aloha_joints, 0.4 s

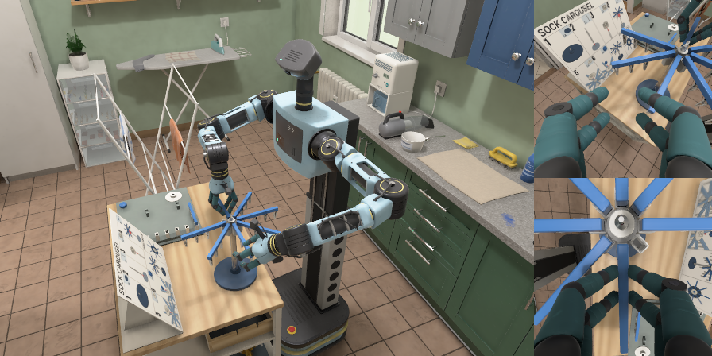R joints 76 5 -73 88 76 -98 82, 427 83 273, 1 13 -99, 100 -5 0, 5, tips 19 -10 130, 19 11 131, -19 11 130, -19 -11 130. L joints 52 93 -54 97 137 -62 21, 477 369 330, 38 -67 -64, -87 -49 0, 34, tips 18 25 131, 19 -25 131, -19 -25 131, -19 25 131. Torso joints 852. Base. Camera 792 1107 1155, -38 -73 -57, -88 47 -1
[0.900, 1.627, -0.948, 1.700, 2.393, -1.088, 0.373, 0.31, 0.018, 0.025, 0.131, 0.019, -0.025, 0.131, -0.019, -0.025, 0.131, -0.019, 0.025, 0.131, 1.327, 0.082, -1.273, 1.533, 1.323, -1.702, 1.430, 0.05, 0.019, -0.010, 0.130, 0.019, 0.011, 0.131, -0.019, 0.011, 0.130, -0.019, -0.011, 0.130, 0.852, 0.000, 0.000, 0.000]

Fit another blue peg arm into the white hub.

[0.899, 1.627, -0.949, 1.699, 2.394, -1.088, 0.371, 0.31, 0.018, 0.025, 0.131, 0.019, -0.025, 0.131, -0.019, -0.024, 0.131, -0.019, 0.025, 0.131, 1.323, 0.070, -1.288, 1.599, 1.296, -1.723, 1.770, 0.00, 0.019, 0.011, 0.119, 0.019, -0.022, 0.109, -0.019, -0.020, 0.110, -0.019, 0.020, 0.110, 0.853, 0.000, 0.000, 0.000]
